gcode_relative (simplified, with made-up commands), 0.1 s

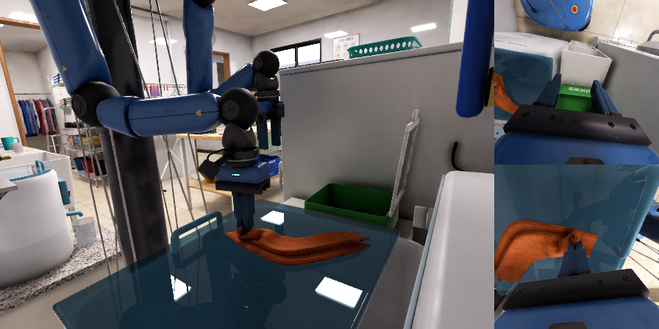R 453 -71 109, 0 0 -100, -97 -23 0, 3. L 330 206 222, 1 0 -100, 0 100 0, 57. Base. Camera 766 -429 339, -62 75 -22, 78 63 -6

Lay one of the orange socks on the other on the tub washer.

T1 G91 G1 X0.0 Y0.0 Z0.0 A0.0 B0.0 C0.0 S21.7
